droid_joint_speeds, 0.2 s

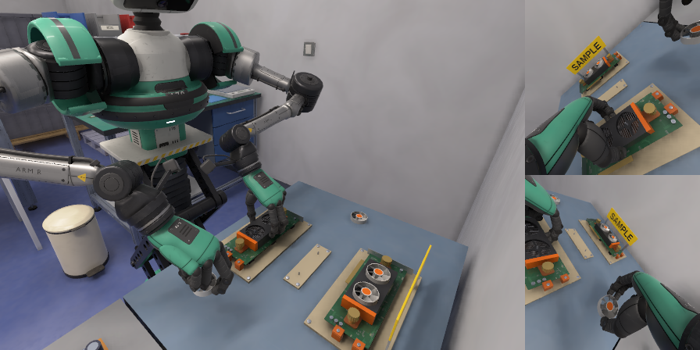R joints 74 73 -88 120 58 -44 31, 458 -215 81, 0 1 -100, 90 44 0, 38, tips 15 19 125, 24 73 125, 6 72 126, -10 42 59, -22 41 54. L joints 74 29 -98 117 31 -86 95, 408 4 44, -1 2 -100, -100 -2 1, 51, tips 15 -11 124, 23 -77 125, 8 -77 125, -10 -43 56, -22 -41 51. Torso joints 316. Base. Camera 753 -405 471, -57 67 -47, 76 66 1

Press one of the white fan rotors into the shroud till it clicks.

[0.00, 0.00, 0.00, -0.01, 0.00, 0.00, 0.00, 0.76, -0.001, -0.005, 0.001, -0.003, 0.005, 0.003, 0.000, 0.000, 0.000, 0.000, -0.001, 0.005, 0.000, 0.000, 0.000, 0.00, 0.00, 0.00, -0.01, 0.00, 0.00, 0.00, 0.62, 0.000, 0.000, 0.000, 0.000, 0.000, 0.000, 0.000, 0.000, 0.000, 0.000, 0.000, 0.000, 0.000, 0.000, 0.000, 0.001, 0.000, 0.000, 0.00]
